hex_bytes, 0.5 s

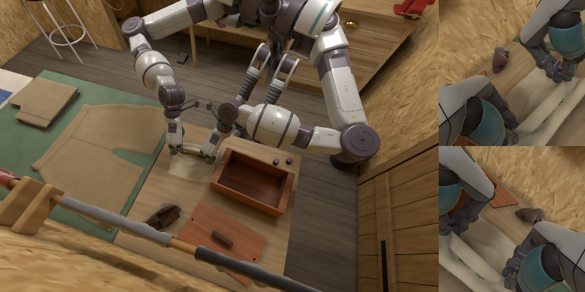R -164 842 450, 0 100 0, -9 0 -100, 0, tips 21 49 153, 31 63 155, 6 63 154. L -20 849 414, 1 100 1, 51 -1 86, 0, tips 19 -48 153, 28 -64 155, 6 -61 154. Camera 1690, 2 88 48, 100 -2 0

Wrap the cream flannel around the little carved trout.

800800800800800800A777E460D8688029B783C7FC94E826800800800800800800A6C7E49E785D80A6578287F96A2828
